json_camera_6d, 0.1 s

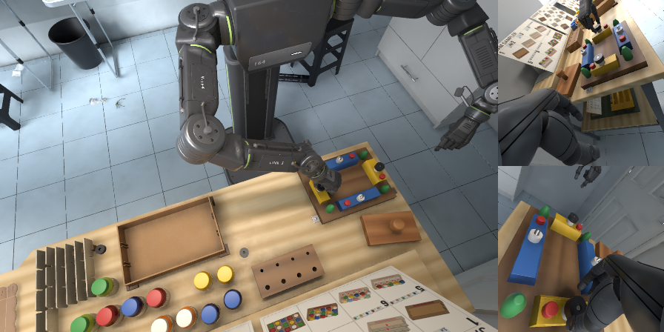R 252 61 864, 1 45 89, 99 14 -8, 26, tips 6 10 104, 12 60 105, 5 37 62, -8 34 55, -18 32 50. L 647 -75 885, 1 44 90, 65 -69 33, 26, tips 13 -12 105, 13 -65 105, 5 -37 62, -8 -33 55, -18 -33 50. Base. Camera 845, -1 -44 -90
{"right": {"position": [0.252, 0.061, 0.864], "rotation": [0.167, -0.883, 0.439, 0.986, 0.145, -0.084], "gripper": 0.026, "thumb": [0.006, 0.010, 0.104], "index": [0.012, 0.060, 0.105], "middle": [0.005, 0.037, 0.062], "ring": [-0.008, 0.034, 0.055], "little": [-0.018, 0.032, 0.050]}, "left": {"position": [0.647, -0.075, 0.885], "rotation": [-0.763, -0.577, 0.291, 0.646, -0.689, 0.327], "gripper": 0.026, "thumb": [0.013, -0.012, 0.105], "index": [0.013, -0.065, 0.105], "middle": [0.005, -0.037, 0.062], "ring": [-0.008, -0.033, 0.055], "little": [-0.018, -0.033, 0.050]}, "base": [0.000, 0.000, 0.000]}

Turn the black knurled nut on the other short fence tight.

{"right": {"position": [0.254, 0.048, 0.871], "rotation": [0.167, -0.885, 0.435, 0.986, 0.144, -0.084], "gripper": 0.018, "thumb": [0.016, 0.019, 0.104], "index": [0.012, 0.060, 0.105], "middle": [0.005, 0.037, 0.062], "ring": [-0.009, 0.034, 0.055], "little": [-0.018, 0.032, 0.049]}, "left": {"position": [0.648, -0.076, 0.886], "rotation": [-0.763, -0.578, 0.289, 0.646, -0.689, 0.329], "gripper": 0.026, "thumb": [0.013, -0.012, 0.105], "index": [0.013, -0.065, 0.105], "middle": [0.005, -0.037, 0.062], "ring": [-0.008, -0.034, 0.056], "little": [-0.018, -0.033, 0.049]}, "base": [0.000, 0.000, 0.000]}
